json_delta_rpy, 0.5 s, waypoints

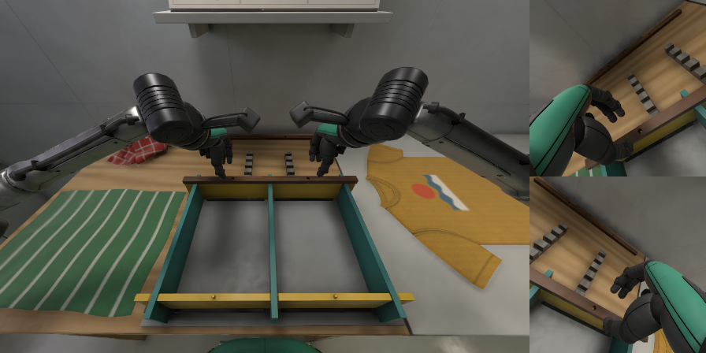R 512 -128 919, 4 5 -100, 100 -1 4, 37, tips 15 21 124, 24 72 125, 7 72 125, -10 40 66, -21 39 60. L 514 100 911, 3 -4 -100, -100 3 -3, 37, tips 16 -21 125, 24 -73 126, 6 -72 126, -10 -40 66, -21 -39 59. Base. Head 0 31. Camera 193 0 1199, 70 0 -71, 0 -100 0

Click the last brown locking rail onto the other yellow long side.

{"right": {"position": {"x": 42.5, "y": 4.6, "z": -4.6}, "rotation": {"roll": 0.0, "pitch": -1.0, "yaw": 0.0}, "grip": 0.34, "thumb": {"thumb_x": 0.0, "thumb_y": 4.0, "thumb_z": 0.0}, "index": {"index_x": -1.0, "index_y": -2.0, "index_z": 0.0}, "middle": {"middle_x": -1.0, "middle_y": -2.0, "middle_z": 0.0}, "ring": {"ring_x": 0.0, "ring_y": 0.0, "ring_z": -1.0}, "little": {"little_x": 0.0, "little_y": 0.0, "little_z": -1.0}}, "left": {"position": {"x": 42.9, "y": 3.6, "z": -4.7}, "rotation": {"roll": 0.0, "pitch": -1.0, "yaw": 0.0}, "grip": 0.37, "thumb": {"thumb_x": -0.1, "thumb_y": -0.1, "thumb_z": 0.0}, "index": {"index_x": 0.0, "index_y": 1.0, "index_z": 0.0}, "middle": {"middle_x": 0.0, "middle_y": -0.1, "middle_z": 0.0}, "ring": {"ring_x": -0.1, "ring_y": -0.3, "ring_z": -0.5}, "little": {"little_x": 0.3, "little_y": 0.0, "little_z": 0.1}}, "base": {"forward": 0.2, "left": 0.0, "turn_left": 0.0}, "head": {"pan": 0.0, "tilt": -0.1}}
